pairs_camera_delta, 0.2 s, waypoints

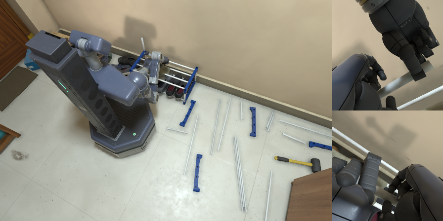R -35 -376 1631, -4 53 85, 46 -75 48, 2, tips 17 34 106, 18 57 108, 6 45 63, -10 43 56, -22 42 51. L -95 -406 1636, 36 -29 89, -20 90 38, 19, tips 17 -23 107, 17 -71 108, 6 -43 74, -10 -40 66, -21 -39 60. Base. Camera 1586, -5 -48 -88

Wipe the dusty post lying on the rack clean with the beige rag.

R: grip=-2 thumb thumb_x=+3 thumb_y=+18 thumb_z=-10 index index_x=+4 index_y=-19 index_z=-13 middle middle_x=+0 middle_y=+0 middle_z=+0 ring ring_x=+0 ring_y=+0 ring_z=+0 little little_x=+0 little_y=+0 little_z=+0 | L: position x=+4 y=-3 z=+8 rotation rx=+0.1 ry=+0.1 rz=-0.1 grip=+1 thumb thumb_x=+0 thumb_y=+0 thumb_z=+0 index index_x=+0 index_y=+0 index_z=+0 middle middle_x=+0 middle_y=+0 middle_z=+0 ring ring_x=+0 ring_y=+0 ring_z=+0 little little_x=+0 little_y=+0 little_z=-1 | base forward=+0 left=+0 turn_left=+0.0
